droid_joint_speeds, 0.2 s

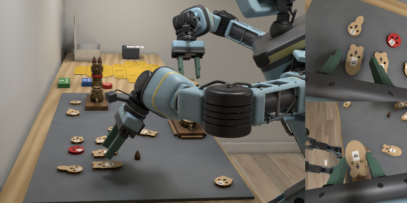R joints 140 38 -92 112 -49 62 -42, 415 -27 209, -21 59 -78, 94 34 0, 45. L joints 125 59 -98 112 -123 78 82, 585 339 66, 50 22 -84, 40 -92 0, 64. Torso joints 331. Base. Camera 272 1290 515, 19 -94 -30, -98 -21 4

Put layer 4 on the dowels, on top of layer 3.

[0.00, 0.01, 0.00, 0.01, 0.00, 0.00, 0.00, 0.71, 0.00, 0.00, 0.00, 0.00, 0.00, 0.00, 0.00, 0.42, 0.000, 0.000, 0.000, 0.00]
